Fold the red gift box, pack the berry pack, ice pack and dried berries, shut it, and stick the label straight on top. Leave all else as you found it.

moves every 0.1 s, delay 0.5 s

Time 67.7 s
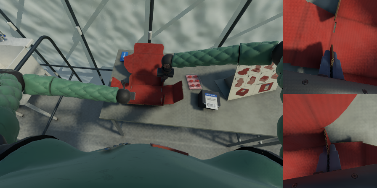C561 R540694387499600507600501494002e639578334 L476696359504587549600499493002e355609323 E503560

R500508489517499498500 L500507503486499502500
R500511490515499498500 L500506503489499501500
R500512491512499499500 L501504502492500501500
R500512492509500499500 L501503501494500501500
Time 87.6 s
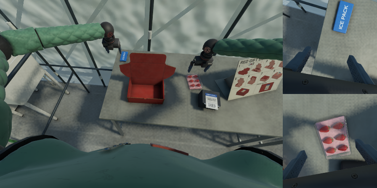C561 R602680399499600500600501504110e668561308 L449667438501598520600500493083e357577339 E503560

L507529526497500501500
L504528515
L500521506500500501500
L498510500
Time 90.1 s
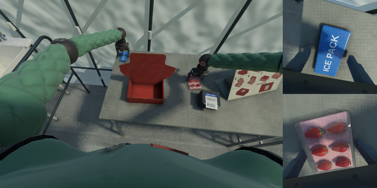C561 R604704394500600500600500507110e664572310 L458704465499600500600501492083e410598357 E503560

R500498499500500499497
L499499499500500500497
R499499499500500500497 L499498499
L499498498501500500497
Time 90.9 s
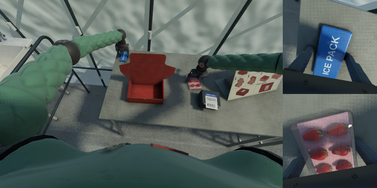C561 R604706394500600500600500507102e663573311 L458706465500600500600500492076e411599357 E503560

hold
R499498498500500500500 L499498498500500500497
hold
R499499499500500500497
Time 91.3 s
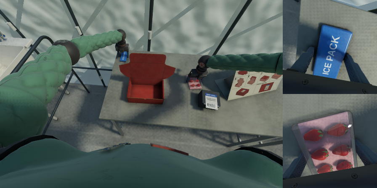C561 R604706394500600500600500507099e663573311 L458706465500600500600500492070e411599357 E503560

R499499499500500500496 L499498498500500500497
R499499499500500500508
L499498498501500500497
R499499499500500500508
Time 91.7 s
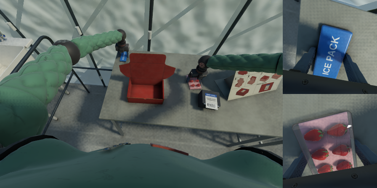C561 R604706394500600500600500507098e663573310 L458706465500600500600500492064e411599357 E503560

L499497499500500500497
hold
hold
L499498498
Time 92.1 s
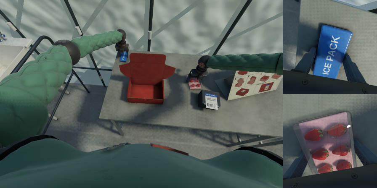C561 R604706394500600500600500507096e663574310 L458706465500600500600500492058e411599357 E503560

hold
hold
R499480498
R497461497500501500500
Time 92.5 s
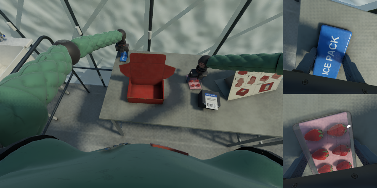C561 R604706394500600500600500507096e663574310 L458706465500600500600500492058e411599357 E503560

R491449493500506500500e506480498
R483448487500512500500
R474453480500517500500
R466462473500520500500
R461470467499523500500
R461476465499524500500e497497505
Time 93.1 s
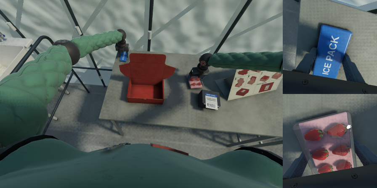C561 R604698393500600500600500506096e665570308 L458706465500600500600500492058e411599356 E503560

R459480462499526500500e495500507
R459482463500528500500e494503508
R456485463500529500500e490508512
R454486466500528500500e487510516
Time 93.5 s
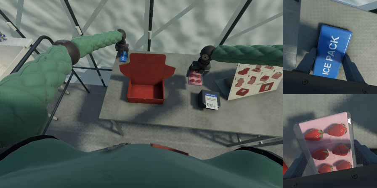C561 R594679386500600501599500483096e670562304 L458706465500600500600500492058e411599357 E503560

R453488472499528500500e482511522
R450490476499529500500e477513527
R445492482500529500500e471517532
R443495487500528500500e467518535
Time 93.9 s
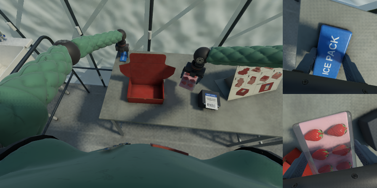C561 R578671371500600500586500448096e670561304 L458706465500600500600500492058e411599357 E503560

R442498495500527500500e461520538
R443501501500526500500e458521537
R443505509500524500500e454524536
R447509514500520500500e453522533
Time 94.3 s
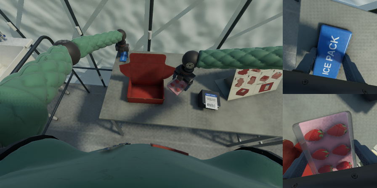C561 R558667360500600500557500418096e665565311 L458706465500600500600500492058e412600357 E503560

R451514518501516501500e453522529
R455518519501512501500
R467520515500507500500
R481518510
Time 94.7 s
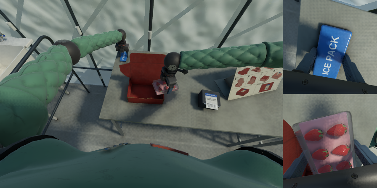C561 R534666357500600500521500402096e650572325 L459706465500600500600500492058e412599357 E503560

R492511504
hold
hold
hold
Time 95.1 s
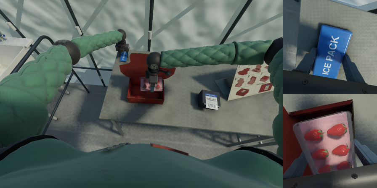C561 R514672364500600500496500400096e632581337 L459706465500600500600500492058e412599356 E503560

hold
hold
R501499499
hold
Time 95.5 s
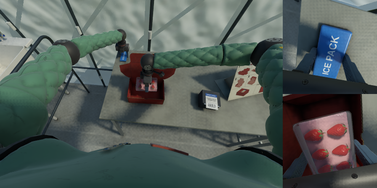C561 R509678367500600500494500400096e626585339 L459706464500600500600500492058e412599356 E503560

hold
hold
R501518498 L499478496
R501538498501501500500 L498459491
R500550497e488528496 L493450480e466478500
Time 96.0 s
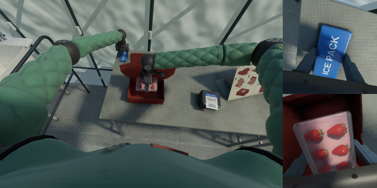C561 R509678367500600500494500400096e626585339 L459706465500600500600500492058e412599356 E503560

R500548499e487525498 L491454466e457478494
R500541499e487522498 L487459456e452481489
R500529498500500500514e490517498 L487466450e454486485
R500515499 L486471445499497500500e455489481
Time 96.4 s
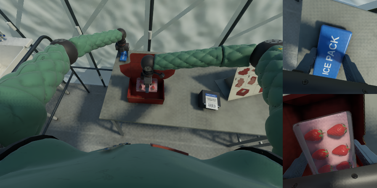C561 R509683367500600499494499400096e626587339 L459701464500600500600500492058e409598356 E503560

R501501499 L486474445499493500500e459491480
R501480498 L486476445499489500500e462492479
R501462498 L485478444499485500500e463493477
R501448498 L485479444500482500500e465493476
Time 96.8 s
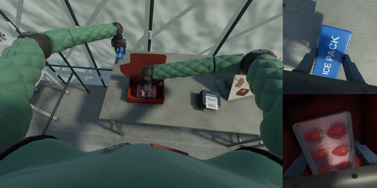C561 R509702367500600500494500400096e622597337 L455684450500600501600500492058e387587353 E503560

R503442494 L485480443500481500500
R512444486500503500500 L486480443499479500500
R524450479500506500500 L489482442499477500500
R536459475500512500500e538480481 L498485441499476500500
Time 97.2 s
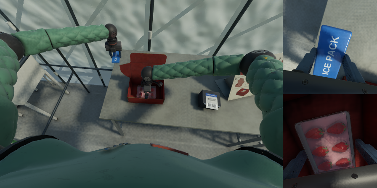C561 R510699367500600500493500400110e622597337 L449674427500600501600500504058e365581343 E503560

R545466476499518500497e543482474 L507487441499476500500
R552472482499522500500e546484468 L516491442499475500500
R556474489499523500500e546484464 L524495444500474500500
R557476499500525500497e544484462 L533499449500474500500
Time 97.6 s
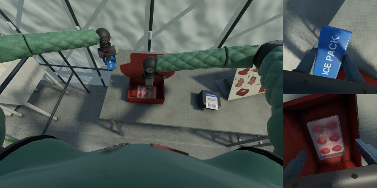C561 R513677363500600501491501400110e630586338 L443666404500600501595500532058e349577330 E503560

R555477508500525500500e537485464 L539500457499475500500
R555478516499528500497e532485466 L548504466499476500500
R553478522500530500500e526486470 L553506476500476500500
R552480525500531499497e522487474 L556508486500477500500
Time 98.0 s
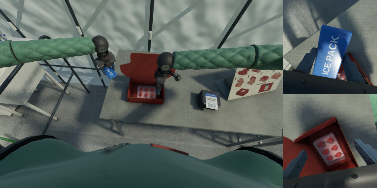C561 R532663355500600500465500406107e648578327 L447662381500600501577500563058e339577322 E503560

R552480527500531499500e518488477 L558510494499478500500
R550480529500531500497 L559511501500480499500
R547480531500531500500 L556512505500483499500e553523527
R547480532500532500497 L554515507500485500500
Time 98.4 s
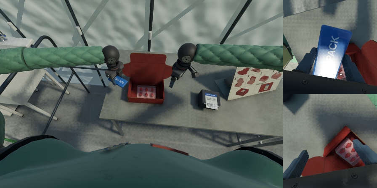C561 R554654360499600500432499427101e665571311 L464664365500600500550500586058e344584326 E503560

R546480534500533499500 L549517510500488500500
R546481534500532499497 L536518508501493500500
R544481534500532499500e500492502 L523516506501497499500
R544481534501533499497 L510509502
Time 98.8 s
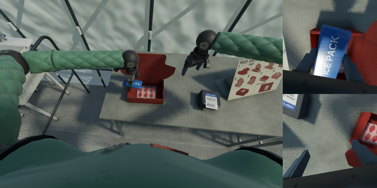C561 R575646372499600500407499464095e674565298 L488669363500600500521500598058e362596337 E503560

R544481534501532499500
R546481533500530500497 L498498499
R547482532500527500500
R549483533501525499497e494497511
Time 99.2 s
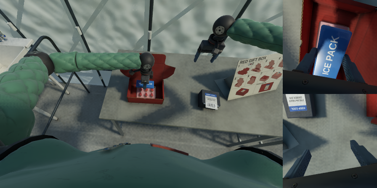C561 R595638387500600499401500511089e677562293 L506676367499600500507500600058e381604344 E503560

R550484533501524499500e492497515
R549484533500522499500e490497518
R547486533500520500500e488498521
R542487534501517500500
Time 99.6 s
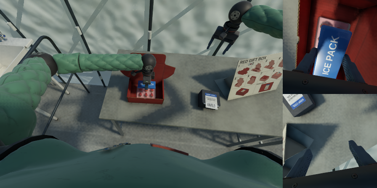C561 R615631401499600499416500554083e678559292 L508678368500600500507500600058e384606345 E503560

R539491533501513499500
R529496527500507499497
R519499520500502499497
R508500509501500499497
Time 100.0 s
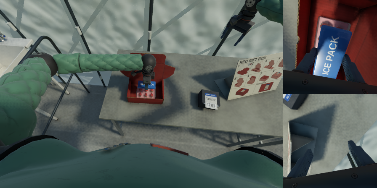C561 R636625415499600499438500579080e676557294 L508678368500600500507500600058e384606345 E503560

R502499502
hold
hold
hold
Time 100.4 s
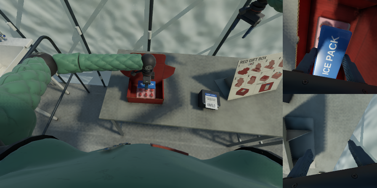C561 R651623428499600499452500588079e672556301 L507678367500600500507500600058e384606344 E503560

hold
hold
hold
R498497499
